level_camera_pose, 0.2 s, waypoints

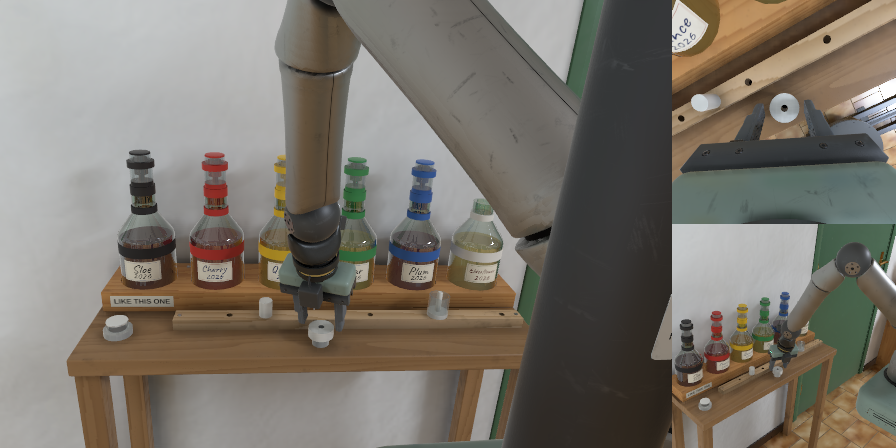R 1 439 712, 9 94 33, 96 0 -28, 54. Base. Camera 1228, 2 35 94, 100 -6 0
R500610428509594533596500472054 B500500500

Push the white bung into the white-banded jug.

R500613428509594533596500474054 B500499500
